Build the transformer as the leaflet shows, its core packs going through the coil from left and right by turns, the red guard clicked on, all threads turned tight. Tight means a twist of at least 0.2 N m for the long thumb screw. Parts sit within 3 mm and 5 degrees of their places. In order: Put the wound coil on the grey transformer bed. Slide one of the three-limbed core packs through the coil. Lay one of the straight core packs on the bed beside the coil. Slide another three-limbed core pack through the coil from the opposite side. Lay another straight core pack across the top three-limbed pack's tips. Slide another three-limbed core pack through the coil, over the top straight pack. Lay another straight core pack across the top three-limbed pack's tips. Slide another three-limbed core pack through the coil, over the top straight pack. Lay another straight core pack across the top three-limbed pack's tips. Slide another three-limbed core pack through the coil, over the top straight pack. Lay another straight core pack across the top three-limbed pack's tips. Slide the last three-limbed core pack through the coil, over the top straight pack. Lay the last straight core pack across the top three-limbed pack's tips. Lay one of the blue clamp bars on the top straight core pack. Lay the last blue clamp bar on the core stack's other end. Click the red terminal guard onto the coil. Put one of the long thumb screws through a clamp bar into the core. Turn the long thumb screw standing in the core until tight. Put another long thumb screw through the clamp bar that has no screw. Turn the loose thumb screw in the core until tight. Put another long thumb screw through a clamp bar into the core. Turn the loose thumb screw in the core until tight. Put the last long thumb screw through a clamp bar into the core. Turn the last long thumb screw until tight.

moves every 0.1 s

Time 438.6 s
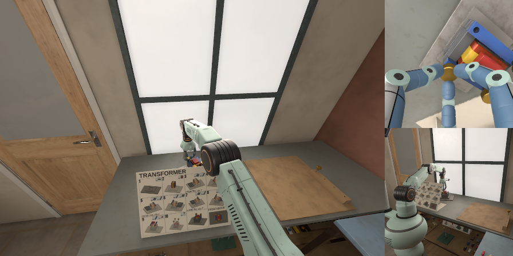C532 R492653405500600501559501419016t500484645i514508645m485508645e523572325

R500503500
R500502500t500503499i497499499m504498498
R501499500t500501500i499500500m501499500
R501496501500497500500t500499500i501501500m499500500
R500496501500478500500t500497500i502501500m498501500
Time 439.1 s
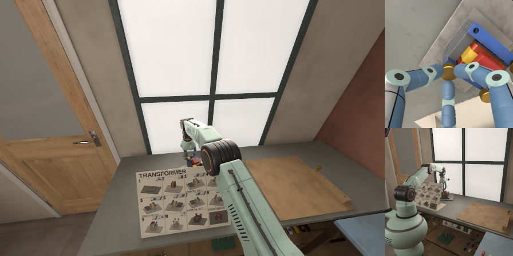C532 R492651405500600501565501424017t500484645i514509645m485508645e523572325

R500498500499457500500
R500499500499448500500t500497501i503501501m498502501
R500500500500447500500t500497501i503501501m498502501
R500500500500447500500
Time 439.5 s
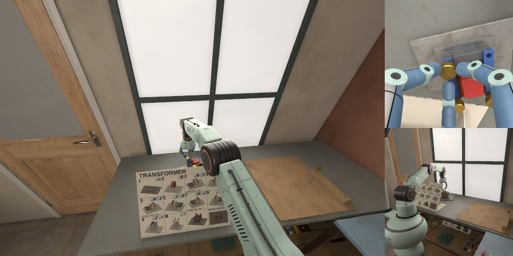C532 R492651405500600500600500491024t500480646i517510646m483510646e523572325

R500500500500446501500
R500500500499447501500i501501500
R500500500499447500500
R500501500500446500500
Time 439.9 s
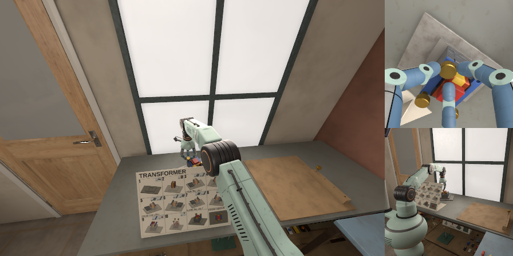C532 R492651405500600500581500559026t500479647i518510646m482510646e523573325

R500500500500446500500
R500499500500447500500
R500500500499447500500
R500500500499446500500
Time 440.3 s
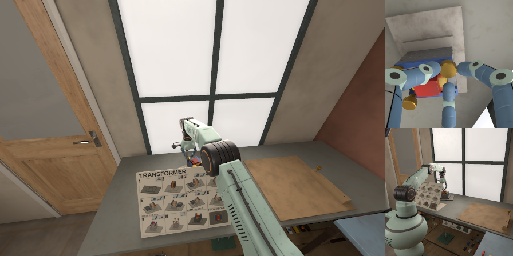C532 R492651405500600500502500600026t500479647i518511646m482510646e523573325

R500501500499447500500
R500500500500446501500
R500500500500446501500
R500500499500446500500
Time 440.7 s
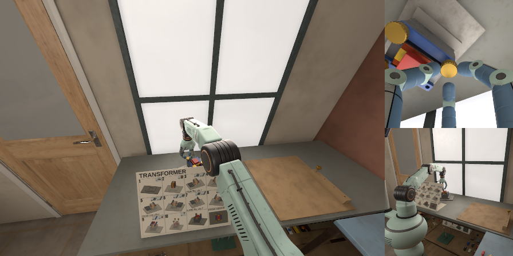C532 R492651405500600500427500569026t500479647i518511646m482510646e523572325

R500500499499447500500
R500500500499447500500
R500501500500447500500
R500500500500446500500
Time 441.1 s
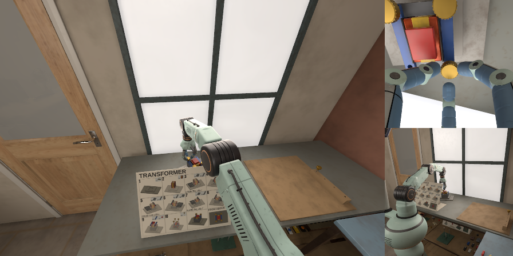C532 R492651405500600500400500494026t500479647i518511646m482510646e523572325

R500499500500446500500
R500500500500446500500t500504498i496497498m504497498
R500500500500447500500t500502500i498499500m501499500
R500500500499446500500t500504499i495497498m505497498
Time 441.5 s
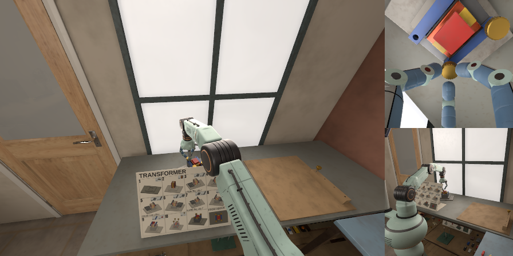C532 R492651405500600500436501423021t500481646i516509646m484509646e523572325

R500500500499446500500t500508497i491495495m510495495
R500501500500446501500t500501500i498499500m502499500
R500501500500450501500t500497502i504502503m496502503
R500503500500469500500
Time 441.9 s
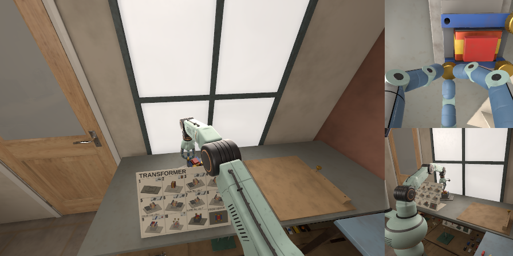C532 R492651405500600500501500400014t500484645i513507645m487507645e523572325

R500507500t500499501i503501502m497502502
R500506500t500504498i496498498m505498498
R500504500500504500500t500506498i492496497m508496497
R500504500500523500500t500505498
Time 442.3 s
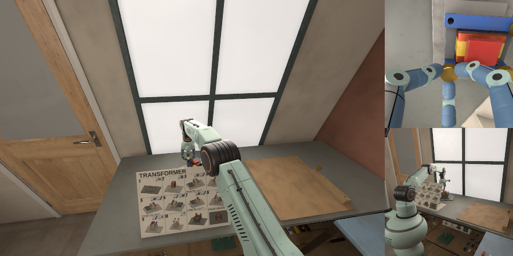C532 R492653405500600500503500400018t500483646i515508646m485509646e523572325

R501504501500543500500i493497497
R501504501500552499500m506495497
R500504500500555499500
R500504501500555499500
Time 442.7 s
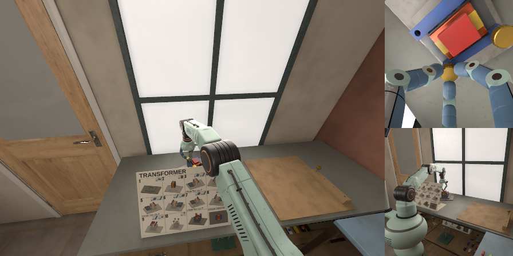C532 R492653405500600500432500426018t500483646i516508646m486509646e523573326

R501504501500554500500
R501503501500555500500
R500503501500555499500
R500504501500555499500
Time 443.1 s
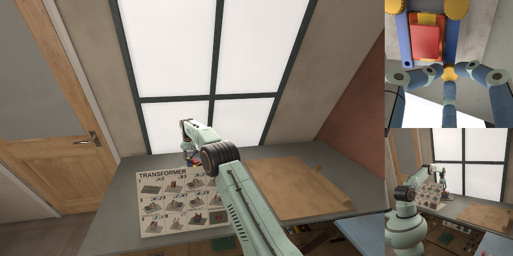C532 R492653405500600500401500489018t500483646i516507646m486509646e523573326

R500504501500555500500i491499497m504494498
R501503501500555500500
R501503501500555499500
R500504501500555499500
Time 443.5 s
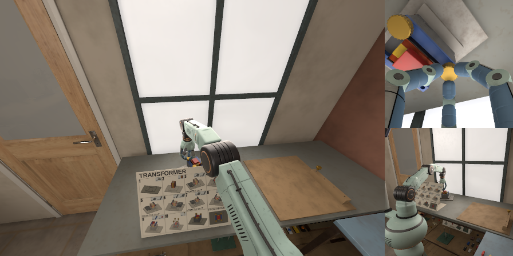C532 R492653405500600499431501573018t500483646i515507646m486508646e523574326

R500504501501555500500
R501503501501555500500
R501503501500555500500
R501504501500555500500
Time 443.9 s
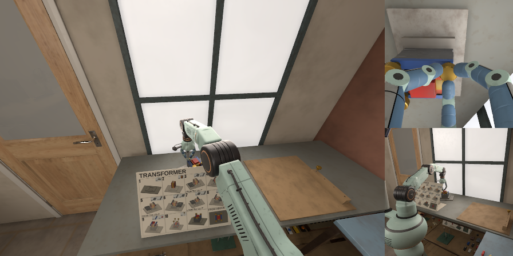C532 R492653405500600500507500600017t500482646i514507646m486508646e523573326

R501504501500555500500i493500498
R501503501500555500500
R501503501500555499500
R500504501500555499500
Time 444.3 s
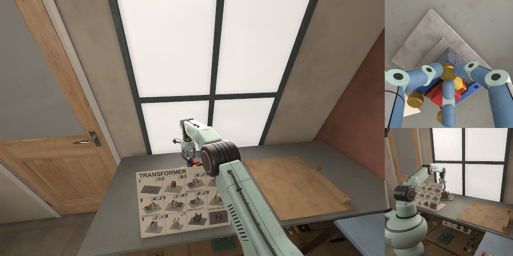C532 R492653405500600500578500563017t500483646i514507646m486508646e523573326

R500504500500555500500
R500504500501555500500
R500504501500555499500
R500504500500555499500
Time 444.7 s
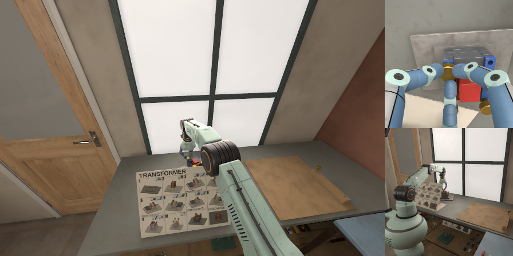C532 R492653405500600500599500486015t500484646i512507645m488510646e523573326

R500504500500555500500i496501498m502492497
R500504500500554500500
R500505501500551499500
R499505501500533499500t500504498i499501500
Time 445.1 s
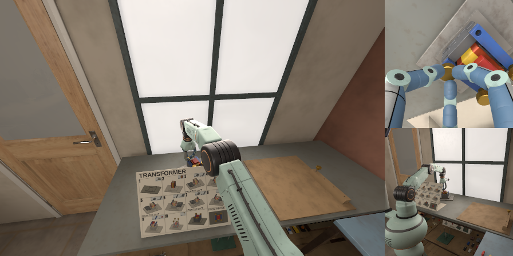C532 R492652405500600500567500426013t500485645i511507644m488510645e523573326

R499505501500512500500t500502499i498498499m504495498
hold
Rt500503499i495497498m505494498
R499504501m506493497
R500500501t500501500i498499500m502495499
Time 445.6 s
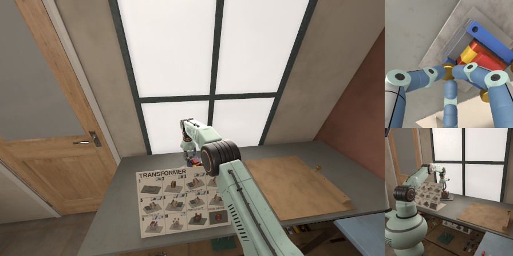C532 R492652405500600500559500419012t500487644i512507644m489510645e523572326

R500495501500497500500t500495501i504502501m496499500
R499495501500481500500t500491502i508505502m492502501
R500497501500465500500t500491502m492503502
R500500500500457500500
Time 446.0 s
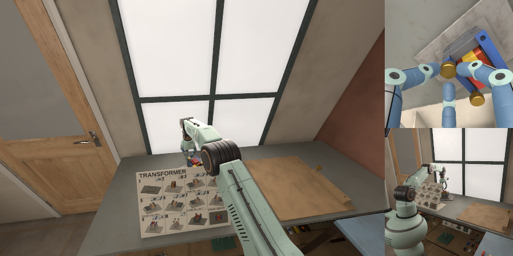C532 R492651405500600500584500446027t500478646i518511646m482511646e523572325

R500500500500455500500
R500500500500455500500
R500501500499458500500
R500506500499474500500i501500500
